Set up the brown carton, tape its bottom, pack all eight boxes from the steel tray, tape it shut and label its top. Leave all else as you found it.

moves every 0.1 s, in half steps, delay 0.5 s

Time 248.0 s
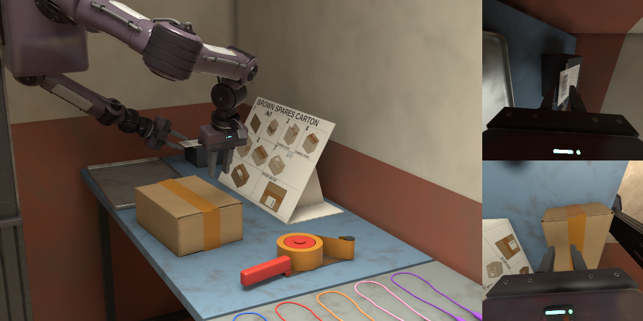C517 R485628631486596524414500448030e468541549 L450654794579547539543412521024e341577735

hold
L497498499500500500497
hold
hold
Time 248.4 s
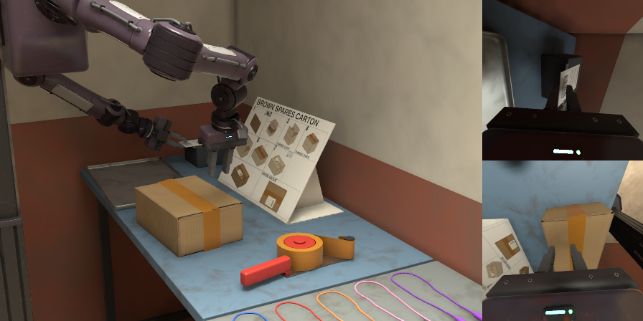C517 R485628631486596524414500448030e468541549 L450654794579547539542412520014e341577735

L497504499499500503497
hold
hold
hold
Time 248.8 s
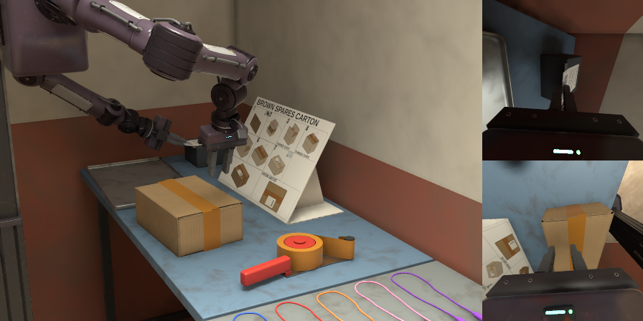C517 R485628631486596524414500448030e468541549 L450654794580546539542411520004e341577735

L494518496497500505500
hold
hold
L495516497
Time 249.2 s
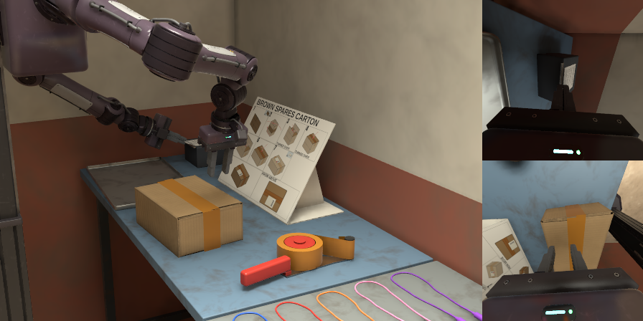C517 R485628631486596524414500448030e468541549 L450652794580545539540411520000e341577735

L495508497
L497492499
L497478499e488484514
L499464498e487482517
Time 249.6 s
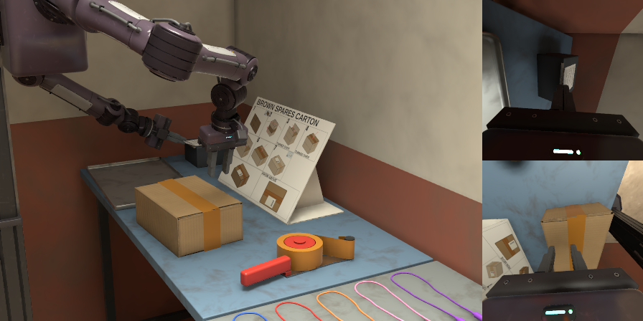C517 R485628631486596524414500448030e468541549 L450652794581544539540410519001e341577735

L500460500e488484514
L502456499
L504450501
L509446503
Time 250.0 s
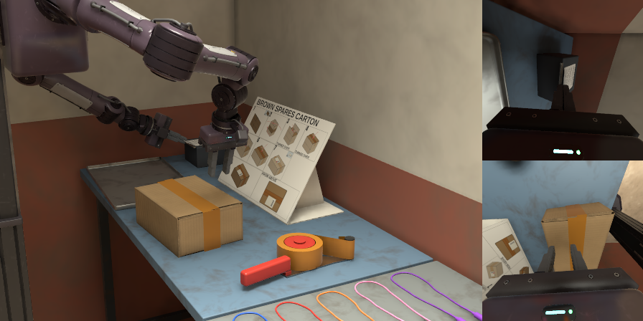C517 R485628632486596524414500448030e468541549 L451651794580546539542411520000e340577735

L512442505
L510438505
L508442504e492478519
L505448503e495478518
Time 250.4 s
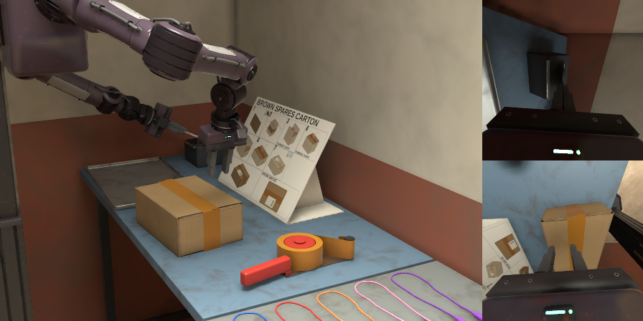C517 R485628631486596524414500448030e468541549 L451642794579547539542412521000e336573739

L504462501e497486511
L502482499
hold
hold
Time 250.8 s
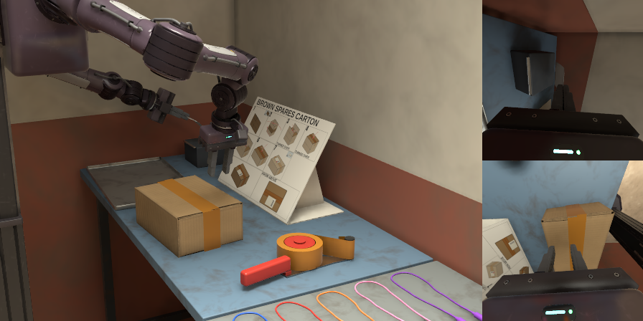C517 R485628632486596524414500448030e468541549 L454629795579547539542412521000e333568741

hold
L502498472502502499500
L506496441502506499500
L511494417502512499500
